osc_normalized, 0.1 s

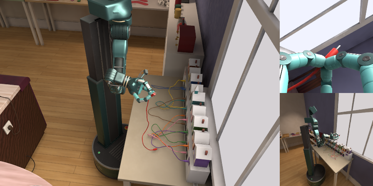R 490 -221 577, 99 -12 10, -16 -85 50, 1, tips 0 -10 137, 5 3 134, -9 5 137. Base. Camera 939 -867 1309, -47 57 -67, 77 64 2

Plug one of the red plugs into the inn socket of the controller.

[-0.004, 0.001, -0.020, 0.000, 0.000, 0.000, 1.00, 0.000, 0.000, 0.000, 0.000, 0.000, 0.000, 0.000, 0.000, 0.000, 0.000, 0.000, 0.000]
